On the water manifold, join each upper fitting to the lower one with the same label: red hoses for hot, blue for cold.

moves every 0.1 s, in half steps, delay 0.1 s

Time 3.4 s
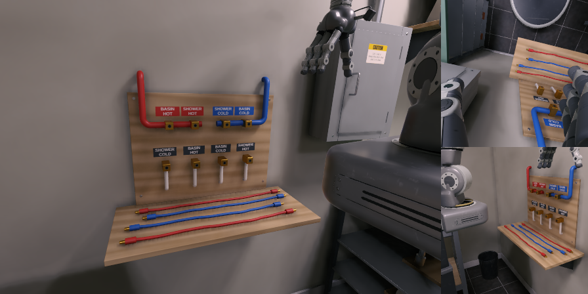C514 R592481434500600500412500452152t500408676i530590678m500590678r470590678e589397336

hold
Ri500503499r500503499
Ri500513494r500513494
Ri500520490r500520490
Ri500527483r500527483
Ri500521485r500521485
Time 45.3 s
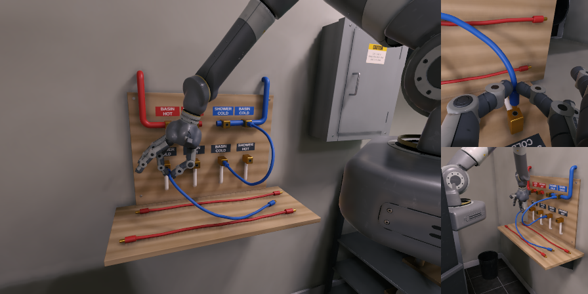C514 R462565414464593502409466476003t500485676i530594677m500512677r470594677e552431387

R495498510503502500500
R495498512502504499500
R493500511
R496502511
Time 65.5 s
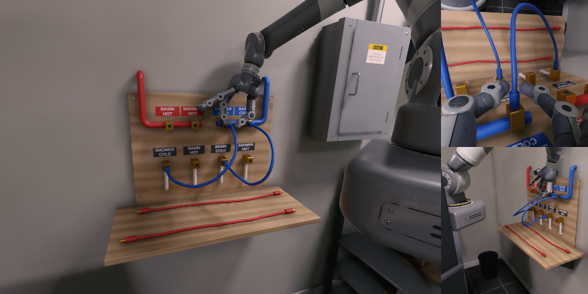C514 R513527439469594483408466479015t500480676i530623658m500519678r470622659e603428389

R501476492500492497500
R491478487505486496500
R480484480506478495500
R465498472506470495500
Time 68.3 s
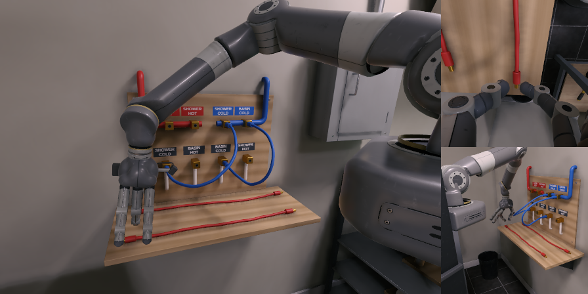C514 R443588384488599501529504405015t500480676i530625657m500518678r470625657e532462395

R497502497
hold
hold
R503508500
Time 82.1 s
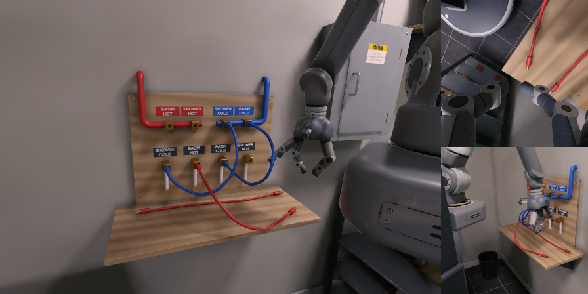C514 R576563415506600505423501564015t500479676i530624657m500518678r470624657e597408365

R460598524499502496500
R464586520
R470570517500500497500e457554560
R478552514e468542543
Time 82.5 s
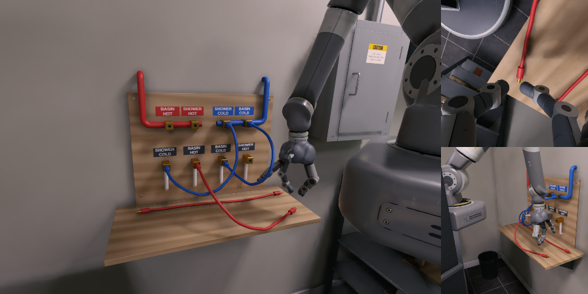C514 R569583420509600503424505565015t500479676i530624657m500518678r470624657e588422386

R485534507e477528525
R493518504e486514512
Re493504504
hold
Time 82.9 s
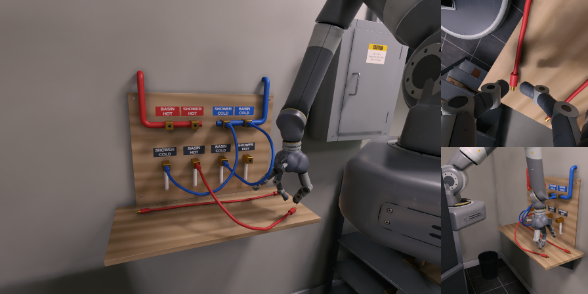C514 R566590422509600503424505565015t500479676i530624657m500518678r470624657e583429392

hold
R499508498500502500500
R500518497500504500500
R500532497500508500500
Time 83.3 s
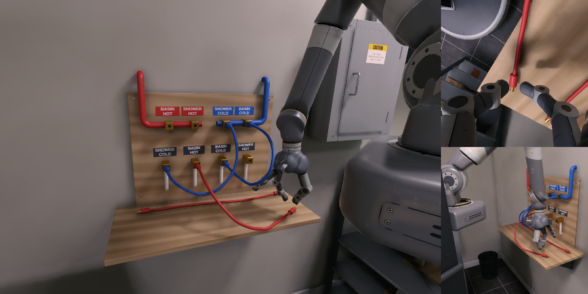C514 R566591422509600503425505566015t500479676i530624657m500518678r470624657e582429393

R499542496500508500500
R500544494500508500500
R500538497
R500524500502502499500
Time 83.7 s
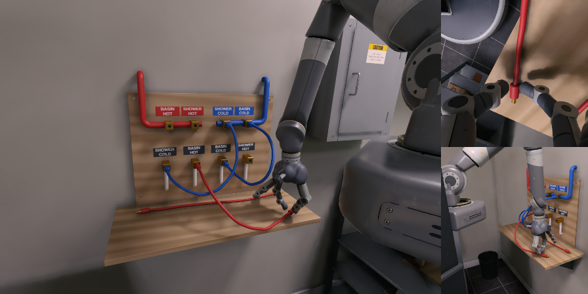C514 R566600421509600502429505570015t500479676i530624657m500518678r470624657e577435397

R502512499t500504500m500495500
R502510499500500500500
R502510499t500504500m500495500
R501508502t500505500m500495500
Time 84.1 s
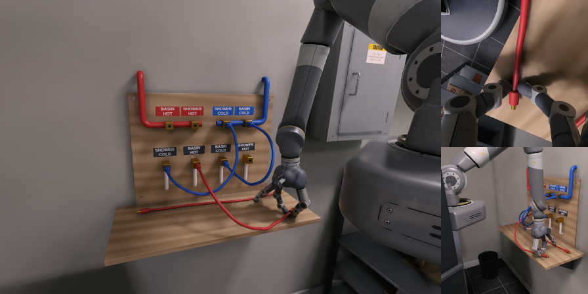C514 R566603421510599503429505571008t500482676i530624657m500514678r470624657e574438399

R502506499t500499500m500496500
Rt500501500m500501500
Rt500512495i500497503m500483492r500497503
Rt500524489i500494505m500467482r500494505
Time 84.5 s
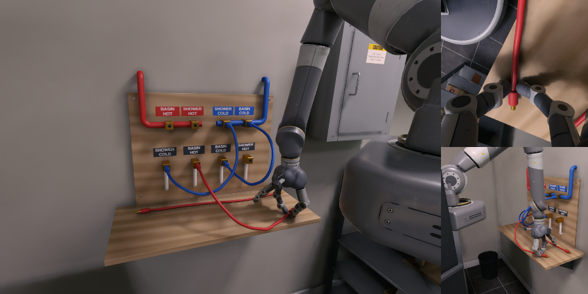C514 R566603421509600503429505571006t500483676i530624657m500513677r470624657e574438399

Rt500531483i500493506m500456471r500493506
Ri500492506m500456472r500492506
Ri500492506r500492506
Ri500492506r500492506
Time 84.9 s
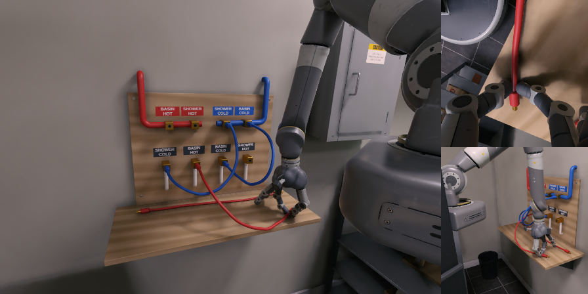C514 R566603421510600503429505571003t500485675i530616664m500512677r470616664e574439399

Ri500492505r500492505
Ri500492505r500492505
R502500499i500492505r500492505
R502496499i500492505r500492505
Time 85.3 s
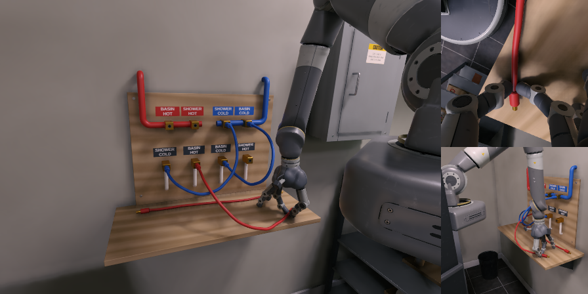C514 R566603421510599503429505571003t500485675i530606671m500512677r470606670e574439399

R502484499t500528485i500492504m500459474r500492504
R502466499501498502500t500523489m500466481r500494503e528474484
R507446499503494503500t500518492i500495502m500473487r500494503
R513426500502492506500t500515493i500495502m500476489r500495502
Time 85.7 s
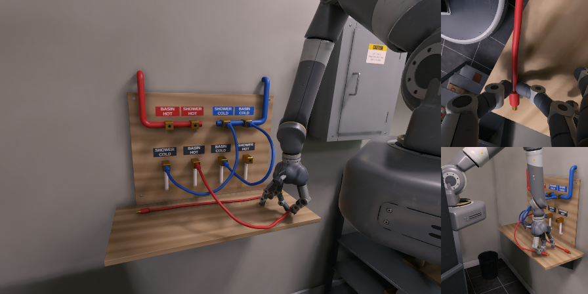C514 R567598421509600503428504570003t500485675i530597675m500512677r470597675e577436397

R519410497505486509500t500518492m500472486r500497501
R523402496508482512500t500522489i500498501m500468482
R523404496508482512500t500525488m500464479e571432416
R523410496506482513500t500527485i500501499m500460475e561442414
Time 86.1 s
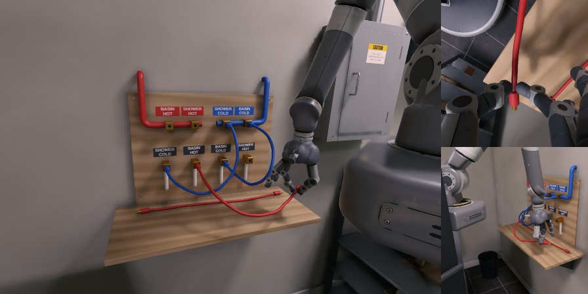C514 R571578420502600509421496561003t500485675i530593677m500512677r470593677e591421384

R521418497505482512500t500530483m500456471e555452416
R520426499506484510500r500501500e549462422
R519430497506484510500e542468425
R519430497503484510500e533472425
